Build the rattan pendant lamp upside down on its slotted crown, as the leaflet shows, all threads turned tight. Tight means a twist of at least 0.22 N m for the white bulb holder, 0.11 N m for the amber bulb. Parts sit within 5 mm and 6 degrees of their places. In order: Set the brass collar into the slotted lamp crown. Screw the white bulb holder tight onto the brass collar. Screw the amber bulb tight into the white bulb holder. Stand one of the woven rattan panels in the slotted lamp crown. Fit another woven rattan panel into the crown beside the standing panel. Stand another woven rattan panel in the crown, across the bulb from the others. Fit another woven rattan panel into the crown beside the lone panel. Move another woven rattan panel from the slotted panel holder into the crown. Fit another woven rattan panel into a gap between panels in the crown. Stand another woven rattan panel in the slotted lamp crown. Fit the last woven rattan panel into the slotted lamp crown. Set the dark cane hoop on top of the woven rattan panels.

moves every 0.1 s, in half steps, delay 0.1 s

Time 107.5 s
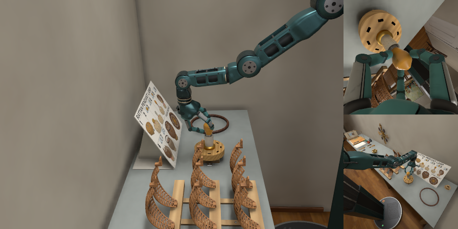C527 R526675568562578506578437508047t500470651i528516652m472516652e567604558

R503500491502428499500t500495501i503502501m497502501
R507502489500410500500
R509500489500396500500
R512500492500388500500t500499500
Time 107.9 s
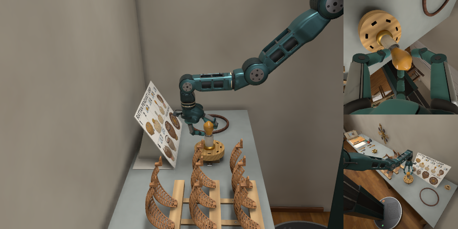C527 R526675567551578536564437544057t500464652i532518652m468519652e574611551

R513500494499386498500
R514500498499386498500
R513500500502384499500
R511500503502384499500
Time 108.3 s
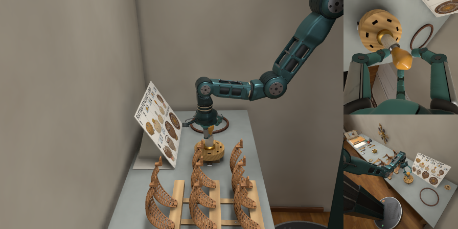C527 R528675566508578562511437577058t500463652i532518652m468519652e591624547

R510500505500384500500
R509500510500384500500
R509500510502386499500
R506500511502390499500
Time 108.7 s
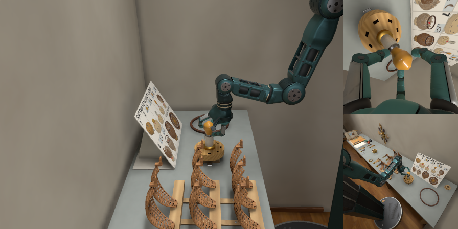C527 R529675567454578543443437553058t500463652i532518652m468519652e612633550

R502500512500392500500
R499500511500392500500
R499500511502390499500
R497500511502390499500
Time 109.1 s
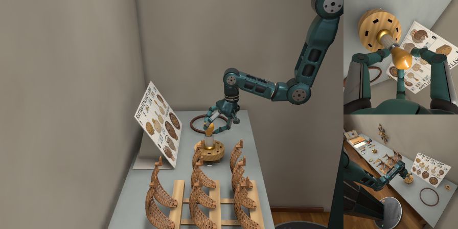C527 R529675568437577497423437497058t500463652i532518652m468519652e614633554

R495500510500388500500
R490500509500386500500
R490500507502384499500
R489500506503384501500
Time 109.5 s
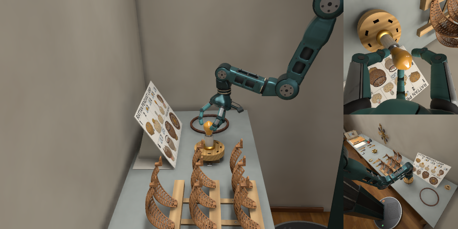C527 R529675569454577456444437447058t500463652i532518652m468519652e605630560

R489500504503384501500
R488500502502384499500
R487500498502384499500
R490500495500390500500
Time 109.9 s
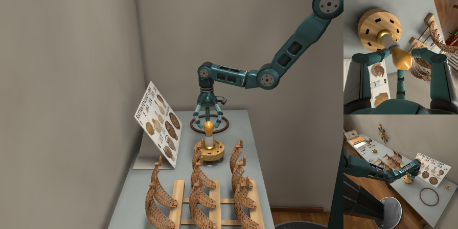C527 R527675570510578438512437423058t500463652i532518652m468519652e583616568

R492500494500400500500t500503500i497498500m503498500
R494500494501414502500t500509500i492495500m508495500
R496498493501432502500t500501500i498499500m502499500
R499500496500454500500t500506498i491495497m509495497
